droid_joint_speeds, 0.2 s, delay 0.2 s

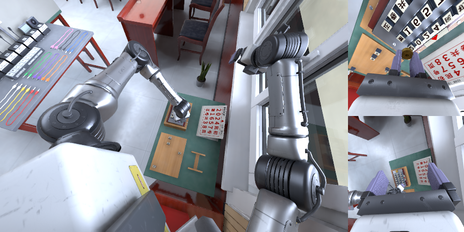R joints 79 -12 -59 57 56 -76 28, 632 206 517, 35 45 -82, 57 -80 -19, 94. L joints 67 50 -116 110 56 -57 -31, 378 257 133, 1 0 -100, 97 -26 1, 22. Torso joints 512. Base. Head 57 68. Camera 191 48 876, 20 31 -93, 84 -54 0

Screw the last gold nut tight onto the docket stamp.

[-0.01, 0.00, 0.00, 0.01, 0.00, 0.00, 0.01, 0.00, -0.06, 0.03, -0.01, 0.03, -0.11, 0.02, 0.11, 0.89, 0.000, 0.000, 0.000, 0.00, 0.00, 0.00]
